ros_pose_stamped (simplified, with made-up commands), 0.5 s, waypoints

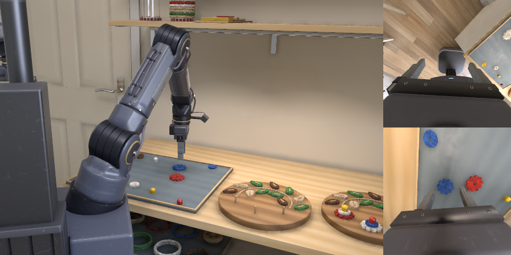R 400 -459 75, -1 0 -100, -95 30 1, 63. L 431 112 291, 0 0 -100, 0 -100 0, 110. Base. Camera -940 -178 582, 93 -22 -28, -23 -97 2
right_pose: {position: {x: 0.3996, y: -0.4586, z: 0.0747}, orientation: {x: 0.592, y: -0.806, z: -0.001, w: 0.003}}
right_gripper: {position: 0.0631}
left_pose: {position: {x: 0.4315, y: 0.1119, z: 0.2907}, orientation: {x: -1.000, y: 0.000, z: 0.001, w: 0.001}}
left_gripper: {position: 0.1100}
base: {forward: 0.0000, left: 0.0000, turn_left: 0.000}

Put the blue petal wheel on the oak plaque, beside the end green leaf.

right_pose: {position: {x: 0.4080, y: -0.4522, z: 0.0572}, orientation: {x: 0.605, y: -0.796, z: 0.000, w: -0.002}}
left_pose: {position: {x: 0.4314, y: 0.1118, z: 0.2907}, orientation: {x: -1.000, y: 0.000, z: 0.000, w: 0.000}}
